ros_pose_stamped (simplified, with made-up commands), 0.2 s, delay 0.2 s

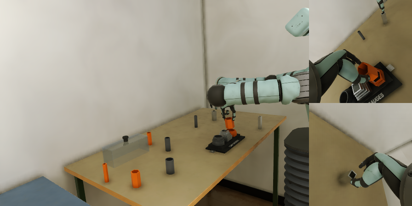R 740 -288 97, 0 0 -100, 88 -48 -1, 25, tips 13 13 104, 13 65 105, 5 37 62. L 497 -5 117, -7 -12 -99, -100 1 7, 22, tips 13 -15 104, 13 -63 105, 5 -38 53. Base. Camera -73 1208 507, 66 -72 -20, -75 -66 -8
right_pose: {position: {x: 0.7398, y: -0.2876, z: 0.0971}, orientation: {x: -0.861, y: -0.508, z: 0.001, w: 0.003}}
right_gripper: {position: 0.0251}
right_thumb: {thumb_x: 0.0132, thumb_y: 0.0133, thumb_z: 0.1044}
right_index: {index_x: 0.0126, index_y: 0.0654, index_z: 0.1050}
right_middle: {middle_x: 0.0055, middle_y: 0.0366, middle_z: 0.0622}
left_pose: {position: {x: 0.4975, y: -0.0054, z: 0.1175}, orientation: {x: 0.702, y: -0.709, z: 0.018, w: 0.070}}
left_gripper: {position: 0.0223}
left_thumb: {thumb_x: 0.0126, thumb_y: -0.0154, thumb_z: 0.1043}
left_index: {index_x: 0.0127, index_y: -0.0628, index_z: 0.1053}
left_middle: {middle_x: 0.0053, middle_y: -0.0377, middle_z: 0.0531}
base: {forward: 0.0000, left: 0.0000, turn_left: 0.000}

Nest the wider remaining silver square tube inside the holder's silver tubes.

right_pose: {position: {x: 0.7399, y: -0.2874, z: 0.0940}, orientation: {x: -0.861, y: -0.509, z: 0.000, w: 0.002}}
right_gripper: {position: 0.0253}
right_thumb: {thumb_x: 0.0133, thumb_y: 0.0136, thumb_z: 0.1044}
right_index: {index_x: 0.0126, index_y: 0.0656, index_z: 0.1051}
right_middle: {middle_x: 0.0055, middle_y: 0.0366, middle_z: 0.0623}
left_pose: {position: {x: 0.4975, y: -0.0052, z: 0.1177}, orientation: {x: 0.702, y: -0.709, z: 0.018, w: 0.070}}
left_gripper: {position: 0.0070}
left_thumb: {thumb_x: 0.0136, thumb_y: -0.0281, thumb_z: 0.1022}
left_index: {index_x: 0.0139, index_y: -0.0508, index_z: 0.1032}
left_middle: {middle_x: 0.0053, middle_y: -0.0377, middle_z: 0.0530}
